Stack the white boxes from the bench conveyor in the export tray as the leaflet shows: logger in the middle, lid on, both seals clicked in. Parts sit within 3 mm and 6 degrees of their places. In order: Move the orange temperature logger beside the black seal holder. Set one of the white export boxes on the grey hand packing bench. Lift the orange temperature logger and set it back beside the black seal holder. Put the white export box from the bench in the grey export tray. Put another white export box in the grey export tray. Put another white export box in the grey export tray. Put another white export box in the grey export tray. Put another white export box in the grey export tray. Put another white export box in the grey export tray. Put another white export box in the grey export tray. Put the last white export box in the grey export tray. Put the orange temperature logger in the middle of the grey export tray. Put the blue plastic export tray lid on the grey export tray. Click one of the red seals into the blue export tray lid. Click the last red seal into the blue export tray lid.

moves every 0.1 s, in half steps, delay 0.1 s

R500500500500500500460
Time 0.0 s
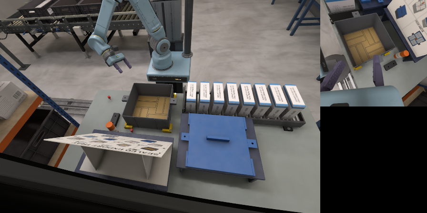C554 R432632409554562444457464418072e455548473

R500502496502496501460
R502506489503492502460
R504512481505484503468
R504518477508478507500
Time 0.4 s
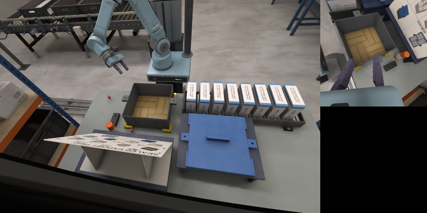C554 R432633407556564447461465415038e454548472

R505522468508472509500
R507524465510468510500
R506526462511464513500
R504526461509464512500
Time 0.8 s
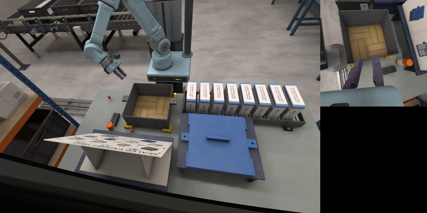C554 R433637400561571465483469406026e449552465

R504526461506466513500
R504526461506466513500
R504526461505466515500
R502526460504466516500
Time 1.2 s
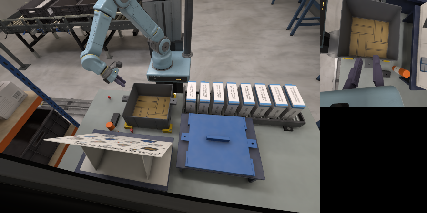C554 R434643392560579486512474404026e444557454

R504526461504464516500
R504526461503464515500
R502526460503466515500
R502526457500466516500
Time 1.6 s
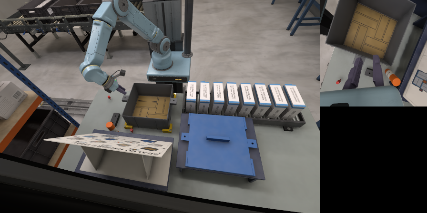C554 R435649383551586503540480411026e443563444

R502526457500466516500
R501526459498464515500
R502526457497464517500
R501524459495466516500
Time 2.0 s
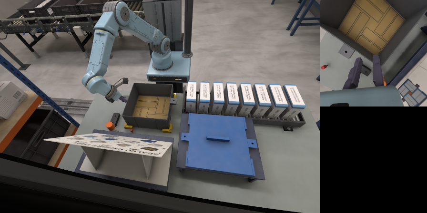C554 R435655374538591515564485425026e443569434

R502524457494466515500
R500526456494466515500
R501526454492464514500
R501526454492464514500
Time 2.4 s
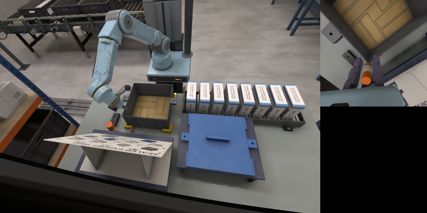C554 R436660364523595519583491445026e445575425

R502526457490466513500
R502528457490468513500
R501528462490470510500
R501530466492474507500
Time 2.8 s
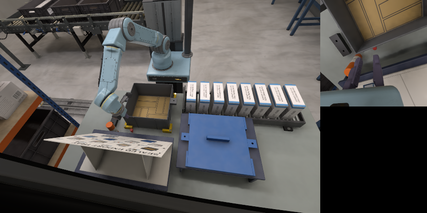C554 R436666354509598517595497468026e448580418

R501526475494482506500
R501524482494488506500
R500518488495490504500
R500512493497494501500
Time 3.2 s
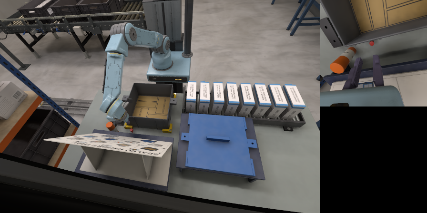C554 R436671349503599513598500481026e449584415

R500506496
R501502498
hold
hold
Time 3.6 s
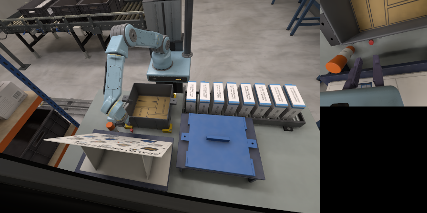C554 R436672348502599512599500483026e449586414

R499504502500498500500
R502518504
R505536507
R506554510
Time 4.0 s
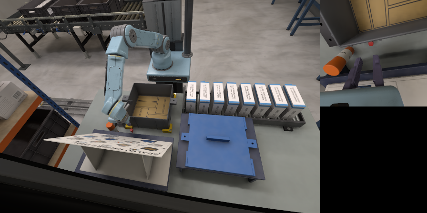C554 R436674349502599512599500484026e449586414

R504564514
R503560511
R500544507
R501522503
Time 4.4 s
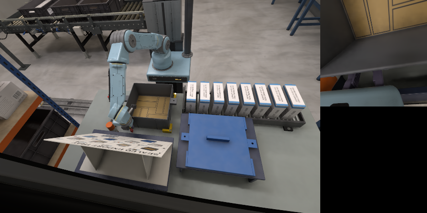C554 R437688351502599512599500484026e447590411

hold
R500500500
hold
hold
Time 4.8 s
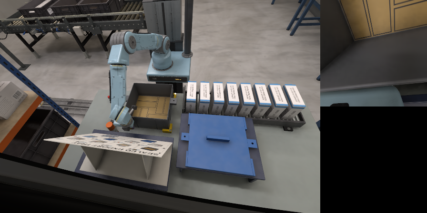C554 R437690351502599512599500484026e447591410

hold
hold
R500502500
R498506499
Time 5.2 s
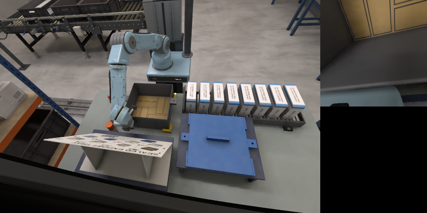C554 R437690351502599512599500484026e447591410

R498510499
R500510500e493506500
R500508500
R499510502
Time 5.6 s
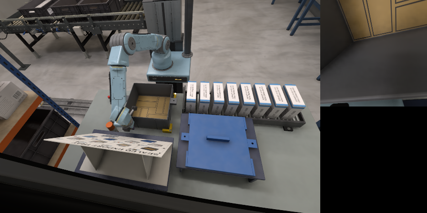C554 R437692351502599512599500484026e446593410

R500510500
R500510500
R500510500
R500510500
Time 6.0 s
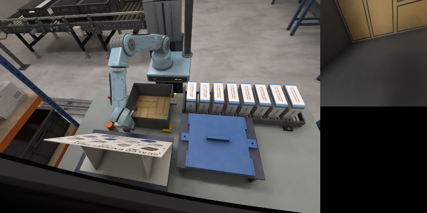C554 R437694351502599512599500484026e446594409

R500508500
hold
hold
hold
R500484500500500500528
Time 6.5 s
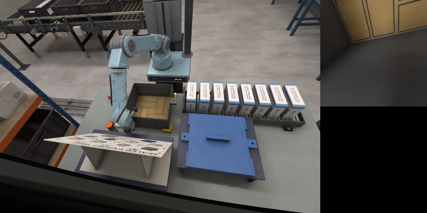C554 R437695351502599512599500484026e446595409

R500466500
R500444500
R498428499
R498418496
